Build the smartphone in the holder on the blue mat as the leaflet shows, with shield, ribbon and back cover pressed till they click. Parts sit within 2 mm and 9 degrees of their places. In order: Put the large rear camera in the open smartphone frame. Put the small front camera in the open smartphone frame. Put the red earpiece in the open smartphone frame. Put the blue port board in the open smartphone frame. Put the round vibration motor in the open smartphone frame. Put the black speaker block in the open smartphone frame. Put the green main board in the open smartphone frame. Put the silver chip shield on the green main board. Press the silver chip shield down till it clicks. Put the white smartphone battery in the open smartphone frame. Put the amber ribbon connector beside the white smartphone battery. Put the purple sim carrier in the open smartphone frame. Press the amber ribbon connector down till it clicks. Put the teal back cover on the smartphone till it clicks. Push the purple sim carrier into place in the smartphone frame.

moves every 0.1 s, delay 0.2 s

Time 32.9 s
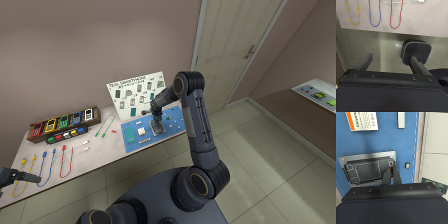C551 R476679379484597516460479589007e520562334 L358630264500600500592500540110e414536222 E476550

R501501499502501496500
R501501499501500497500
hold
R501501499500500500500
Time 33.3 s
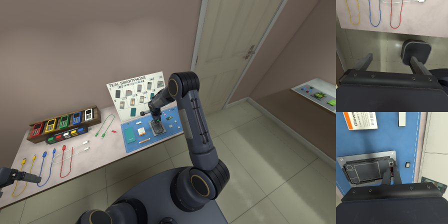C551 R476679379491598519460479589007e515561332 L358630264500600500592500540110e414536222 E476550

hold
hold
R501501499500500500505
hold
hold
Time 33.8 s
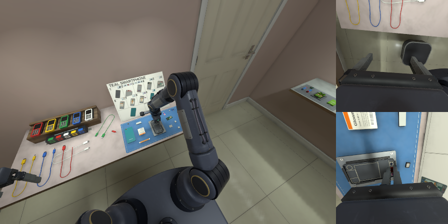C551 R476679379491598519460479589007e514561331 L358630264500600500592500540110e414536222 E476550

hold
hold
hold
hold
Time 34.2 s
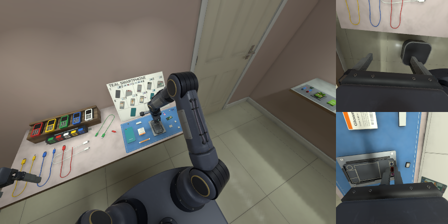C551 R476680379491598519460479589012e514561331 L358630264500600500592500540110e414536222 E476550

hold
R501496500
R503491501499502500500
R512488510499516502500
R523489519497531504503
R533492528496541505500
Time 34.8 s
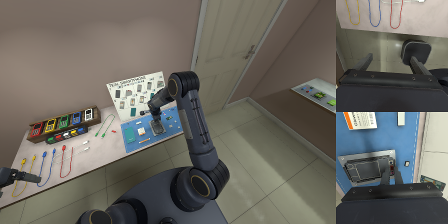C551 R477677379492598519462480590012e515560331 L358630264500600500592500540110e414536222 E476550

R539495533495544504500
R542498535494545503500e505512512
R543500534493545503500e505517515
R542502534492545503500e506523518
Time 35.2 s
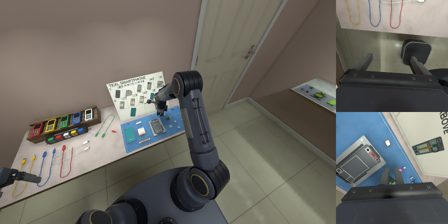C551 R490675391496599516519485597015e518561332 L358630264500600500592500540110e414536222 E476550

R540504532491543502500e506528520
R535507528492538501500
R526510520493531501500
R514507510496518501500
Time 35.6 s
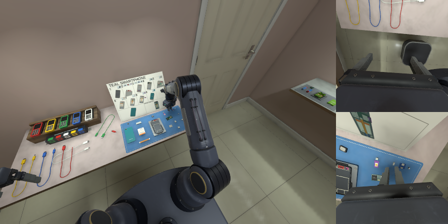C551 R507676405500600505574497567015e521569339 L358629263500600500592500540110e414536222 E476550

hold
R501499500
hold
R500501499
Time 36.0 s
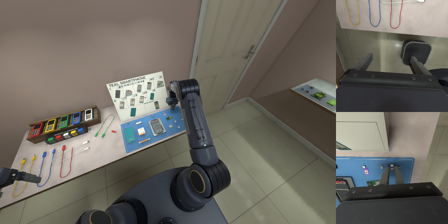C551 R512678409499600500587501549015e522577344 L358630263500600500592500540110e414536222 E476550

R501506499500501500500
R501510499
R501509500500501500500
R500505500
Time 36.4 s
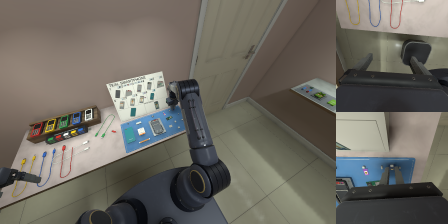C551 R512680409500600500587500549015e522578344 L358630263500600500592500540110e414536222 E476550

hold
hold
R501500499500500500493
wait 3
R500499499
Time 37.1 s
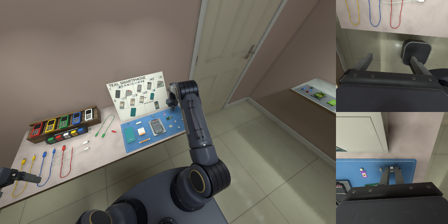C551 R512683409500600500587500549015e522580345 L358630263500600500592500540110e414536222 E476550

hold
hold
R501499499500500500497
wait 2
R500494500
R500488498501497500500
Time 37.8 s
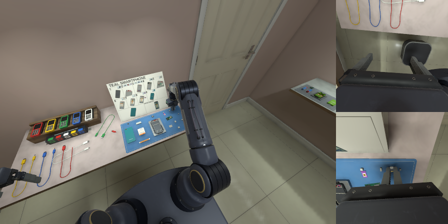C551 R512682409500600500587500549008e522579345 L358630263500600500592500540110e414536222 E476550

R496485490501481500500
R491486480501463501500
R487490472501450501500
R485493469501447501500
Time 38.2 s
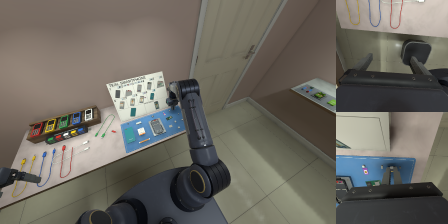C551 R512679408500600500582500557008e523576343 L358630263500600500592500540110e414535222 E476550

R483495465501445501500
R483496464502444501500
R484497464502445501500
R483498463502446500500
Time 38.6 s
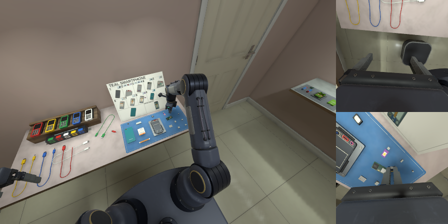C551 R505676396498600501522499597008e527566339 L358630263500600500592500540110e414536222 E476550

R483499463503446500500
R482499462503445500500
R483499462503445500500
R482500463503445500500e503493494
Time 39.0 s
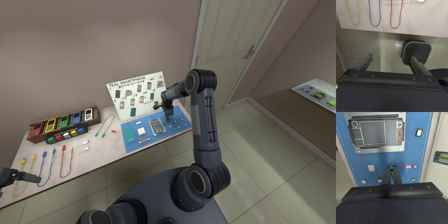C551 R498675381496600502447496585008e532560335 L358630263500600500592500540110e414536222 E476550

R483502463503445500500
R484503464504445500500
R486505468504450500500
R487507473503456500500
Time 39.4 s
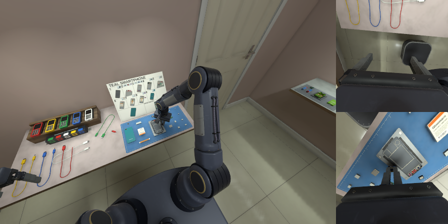C551 R490675366494600503403494522008e533557332 L358630264500600500592500540110e414536222 E476550

R492505484502473500500
hold
R501499499500499500500
hold
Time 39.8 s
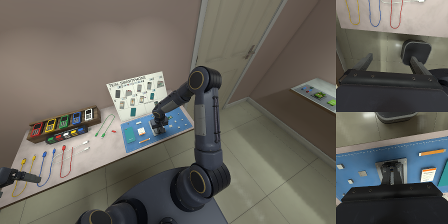C551 R485678355492600504408495462008e533558333 L358630264500600500592500540110e414536222 E476550

hold
hold
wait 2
R500502500
R500504500
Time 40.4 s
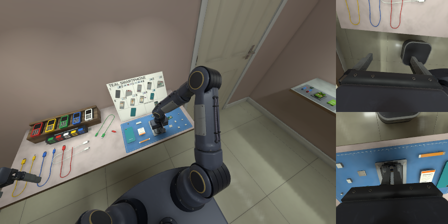C551 R485678355492600504408495461008e534558333 L358630264500600500592500540110e414536222 E476550

R500504500
R501502499
R501501499
hold
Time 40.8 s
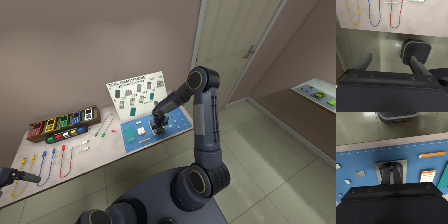C551 R485679355492600504408495461008e533558333 L358630264500600500592500540110e414536222 E476550

R502500499
R503500498500500499500
R503500498499500498500
R501500499499500496500
R501501499498500495500
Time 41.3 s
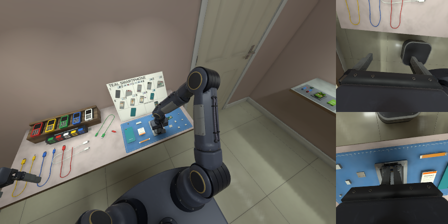C551 R485679355493600504408495461008e533558333 L358630264500600500592500540110e414536222 E476550

R501501499498500496500
R501501499499500498500
R501501499500500499500
hold
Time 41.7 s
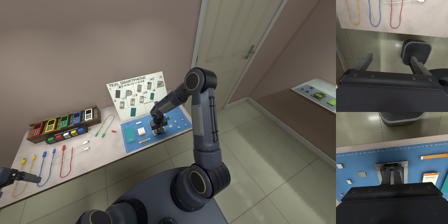C551 R485680355499600501408499461008e531559334 L358630264500600500592500540110e414536222 E476550

hold
R501500499500500500505
hold
hold
hold
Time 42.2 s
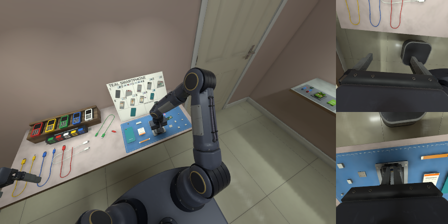C551 R485680355500600501408500461008e530560334 L358630264500600500592500540110e414536222 E476550

hold
hold
R501495500
R498490500500502500500
R484488505500514500500
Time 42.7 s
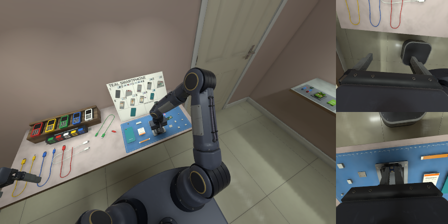C551 R485680355500600501408500461013e530559334 L358630264500600500592500540110e414536222 E476550

R468489509500527501503
R455493514500536501500
R447496516500540500500
R445498516500539500500
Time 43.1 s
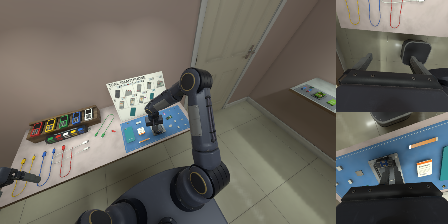C551 R476675357500600501401500486013e526559333 L358629264500600500592500540110e414536222 E476550

R445499516500538500500
R445500516500538501500
R444501516500538501500
R445502516500538501500
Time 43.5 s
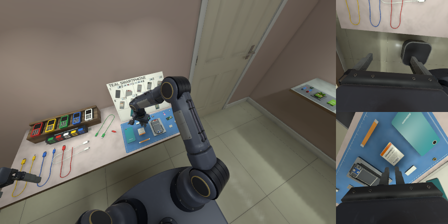C551 R454675364501600501409500541016e509566333 L358630264500600500592500540110e415536222 E476550

R447504516500538501500
R455507514500534501500
R466508511500526501500
R481506507501516500500
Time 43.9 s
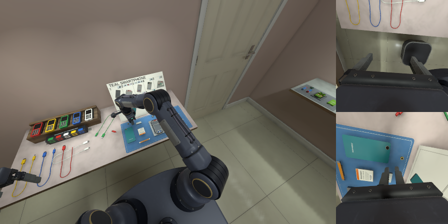C551 R431677371500600500443501582016e491581331 L358630263500600500592500540110e415535222 E476550

hold
hold
hold
hold
